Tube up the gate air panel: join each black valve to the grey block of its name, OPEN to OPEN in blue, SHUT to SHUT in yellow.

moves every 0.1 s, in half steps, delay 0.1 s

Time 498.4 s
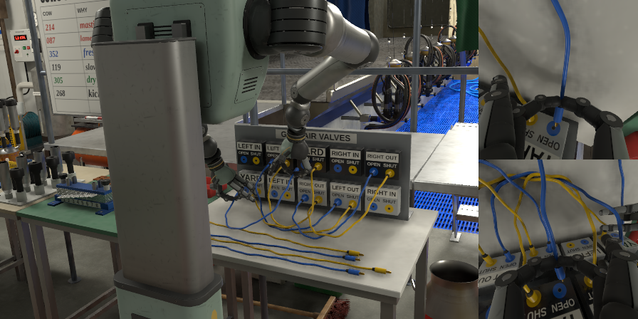C515 R540625651496594534415479549000t500489629i523575646m500506632r477576646e574519569 L487656682538592510417529548000t500513630i523414642m500497633r477424646e421533639

Lt500487491i500500499m500521483r500503501
Li500502501r500498500
R503498495 L501498497i500504502r500496499
R505498494 L503498497
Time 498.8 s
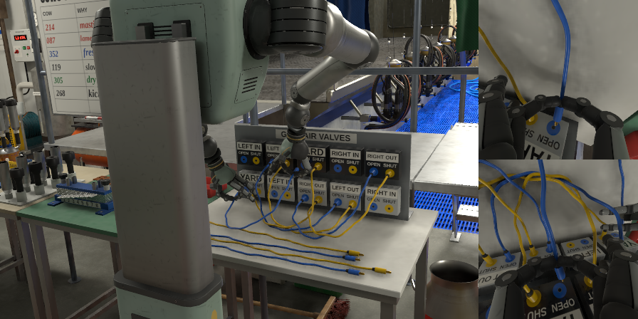C515 R540626651496594534415479549000t500489629i523576646m500506632r477577645e574519569 L487656682538592510417529548000t500514630i523417643m500496633r477425647e421533639

hold
hold
hold
L493500485i500501500r500498499
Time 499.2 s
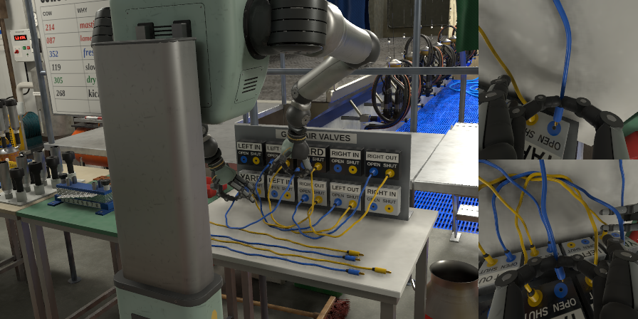C515 R540625651496594534415479549000t500489629i523576646m500506632r477577645e574519569 L488656682538592510417529548000t500514630i523419644m500496633r477424646e421533639

L486504475
L489502478
Li500502501
hold
